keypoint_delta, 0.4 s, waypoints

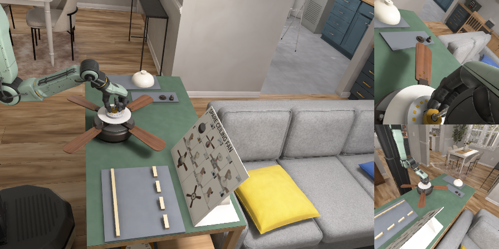R -195 869 1198, -1 100 0, 80 1 60, 23, tips 18 35 148, 31 76 150, 8 76 149, -14 48 75. Base. Camera 1014, 10 60 79, 99 -16 0

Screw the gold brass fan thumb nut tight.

R498500500510500523497499479t504517496i498492497m500493498r500501496 B500500500
